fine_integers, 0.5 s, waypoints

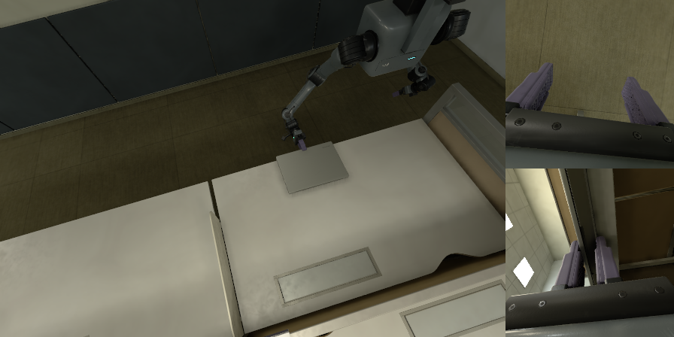R 182 -468 752, 100 2 0, 0 0 -100, 20. L -44 309 751, -52 0 -85, 0 100 0, 94. Base. Camera 863 -855 2000, -46 4 -89, 25 96 -9
18222,-46792,75185,-12200,11960,-11937,1960,-4355,30852,75108,11,-25916,-16,9400,0,0,0

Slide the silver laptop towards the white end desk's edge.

18433,-46857,75185,-12196,11957,-11941,5561,-4241,30810,75097,9,-25923,-12,9400,2,4,1
